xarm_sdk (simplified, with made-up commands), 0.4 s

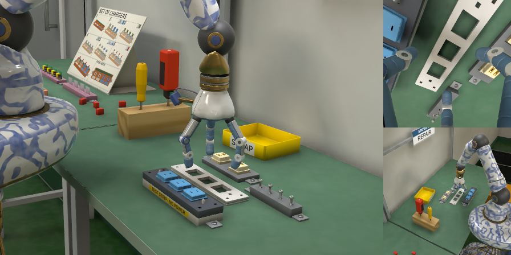R 298 -340 64, 0 1 -100, 91 -42 -1, 90, tips 0 -53 147, 45 26 146, -47 27 146. Base. Camera -674 -937 467, 80 53 -28, 56 -83 3
arm.set_servo_cartesian([297.9, -340.5, 64.5, -179.7, -0.2, 65.1])
arm.set_gripper_position(539)
arm.move_thumb(0.0, -52.7, 146.5)
arm.move_index(44.8, 26.4, 146.2)
arm.move_middle(-47.3, 27.4, 146.3)
base.move(0.0, 0.0, 0.0)

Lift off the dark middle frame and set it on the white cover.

arm.set_servo_cartesian([218.3, -343.3, 67.0, -179.5, -0.3, 65.2])
arm.set_gripper_position(533)
arm.move_thumb(0.0, -52.5, 146.3)
arm.move_index(45.1, 26.5, 146.2)
arm.move_middle(-45.6, 26.0, 146.3)
